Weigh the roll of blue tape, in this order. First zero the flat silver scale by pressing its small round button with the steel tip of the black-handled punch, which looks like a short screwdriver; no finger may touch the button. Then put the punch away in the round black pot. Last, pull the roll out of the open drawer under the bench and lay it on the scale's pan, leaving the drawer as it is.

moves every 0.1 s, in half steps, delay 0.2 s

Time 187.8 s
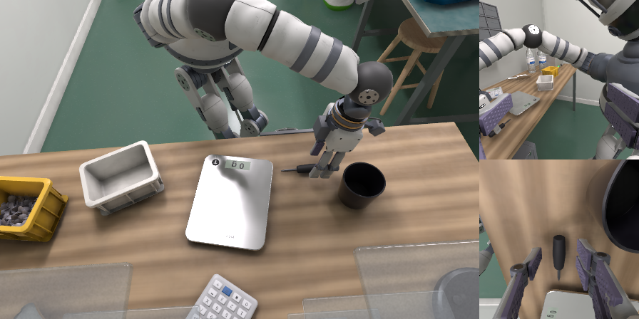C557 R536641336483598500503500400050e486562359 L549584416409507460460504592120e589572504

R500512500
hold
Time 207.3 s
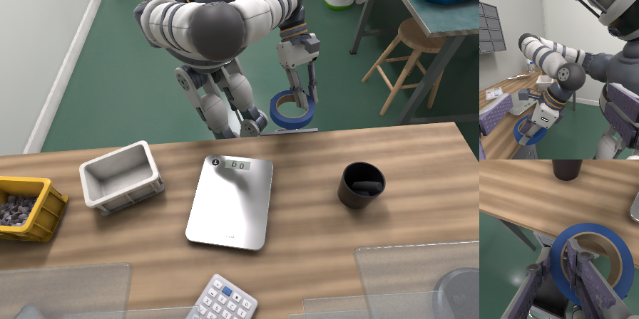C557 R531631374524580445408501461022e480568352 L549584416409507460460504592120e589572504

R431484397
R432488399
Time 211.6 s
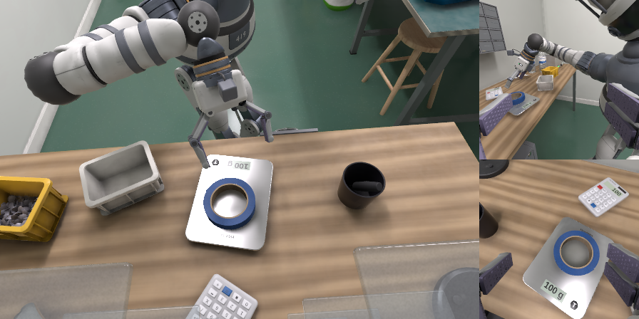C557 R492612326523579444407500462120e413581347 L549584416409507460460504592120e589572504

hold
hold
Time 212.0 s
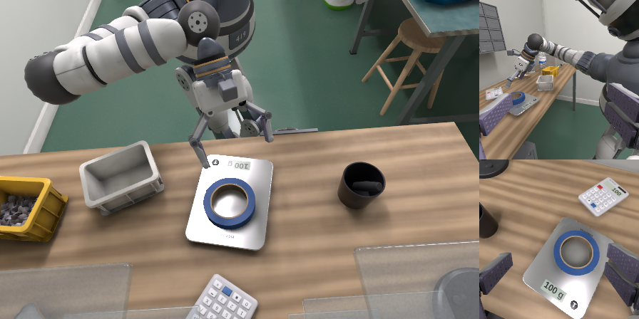C557 R492612326523579444407500462120e413581347 L549584416409507460460504592120e589572504

hold
hold
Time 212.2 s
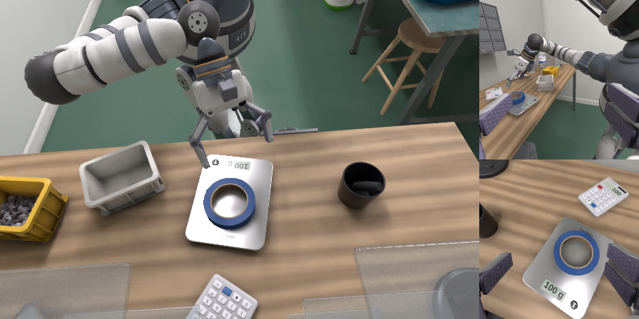C557 R492612326523579444407500462120e413581347 L549584416409507460460504592120e589572504

done
